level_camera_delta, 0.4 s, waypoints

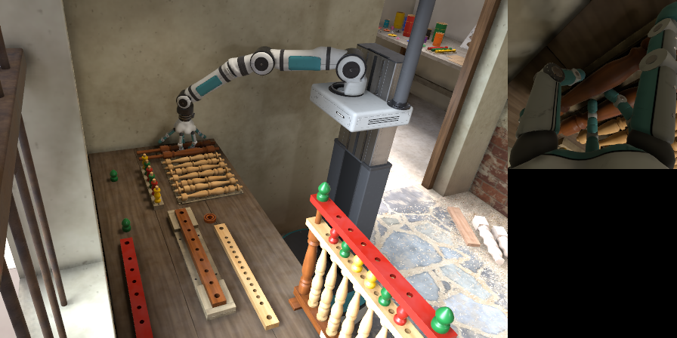R -266 975 1768, -4 100 9, 39 10 -92, 46, tips 0 -32 147, 110 -35 132, 18 21 145, -19 26 147, -112 -37 129. Base. Camera 1004, 4 52 85, 100 -7 0

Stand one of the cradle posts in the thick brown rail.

R501503499500500499477t500514500i503499496m492493502r509489500l500500500 B500500500
